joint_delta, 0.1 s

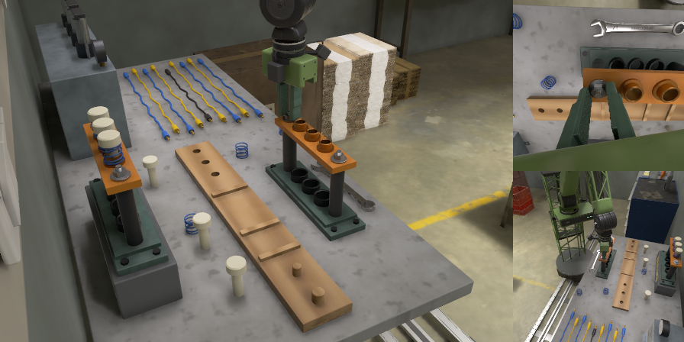R joints 1 34 117 0 29 -63, 750 -16 150, 0 0 -100, -88 47 0, 23. Torso joints 688. Base. Camera 467 866 600, 32 -78 -53, -93 -36 -4

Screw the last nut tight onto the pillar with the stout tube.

R500500500500500375477 B500500500
